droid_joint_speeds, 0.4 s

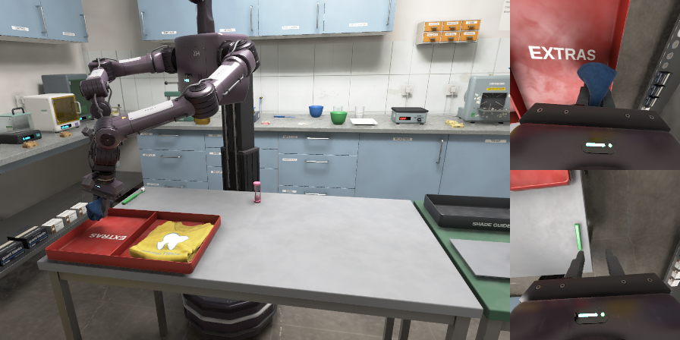R joints 82 34 -97 96 -79 -8 121, 468 -133 152, 0 0 -100, 51 -86 0, 40. L joints 64 16 -80 50 -61 -12 146, 612 67 62, 14 -24 -96, 49 -83 28, 16. Torso joints 831. Base. Camera 975 1063 509, -71 -63 -32, -66 75 -2

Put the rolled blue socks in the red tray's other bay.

[0.00, 0.00, 0.00, 0.00, 0.00, 0.00, 0.00, 0.64, -0.10, -0.04, 0.00, -0.14, 0.25, 0.08, -0.16, 0.89, 0.000, 0.000, 0.000, 0.000]
